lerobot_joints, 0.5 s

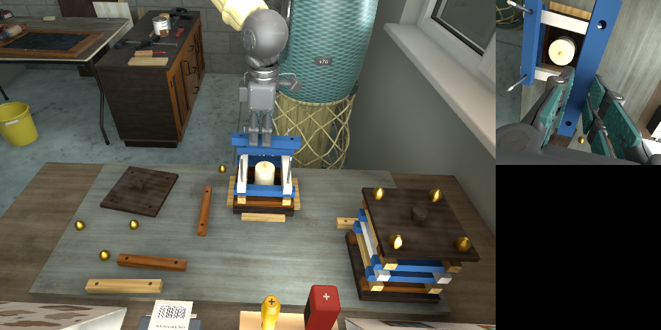R joints 143 33 35 112 -53 -62 -43, 677 -184 1086, 0 0 -100, 100 1 0, 21. Torso joints 642. Base. Camera 1261 -151 1514, -74 -8 -67, -11 99 0
{"j1.pos": 142.6, "j2.pos": 32.7, "j3.pos": 35.4, "j4.pos": 111.9, "j5.pos": -53.3, "j6.pos": -61.6, "j7.pos": -42.6, "grip.pos": 19, "t1.pos": 641.6, "forward.pos": 0.0, "left.pos": 0.0, "turn_left.pos": 0.0}

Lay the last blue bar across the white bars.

{"j1.pos": 141.3, "j2.pos": 32.9, "j3.pos": 35.4, "j4.pos": 112.2, "j5.pos": -54.0, "j6.pos": -60.5, "j7.pos": -44.6, "grip.pos": 0, "t1.pos": 641.6, "forward.pos": 0.2, "left.pos": 0.0, "turn_left.pos": 0.0}
